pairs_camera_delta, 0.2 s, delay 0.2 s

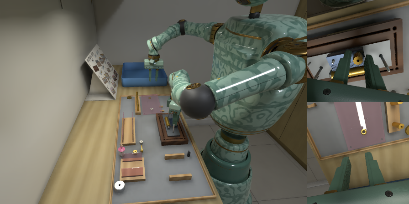R -1 -141 1122, -3 87 49, -99 2 -10, 27. L 106 91 856, -2 87 49, -34 45 -82, 24. Base. Camera 570, 3 -87 -49

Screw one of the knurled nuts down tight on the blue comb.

R: position x=+0 y=+0 z=+0 | L: position x=+0 y=+0 z=-1 rotation rx=+0.7 ry=-35.8 rz=-19.8 grip=-17 | base forward=+0 left=+0 turn_left=+0.0
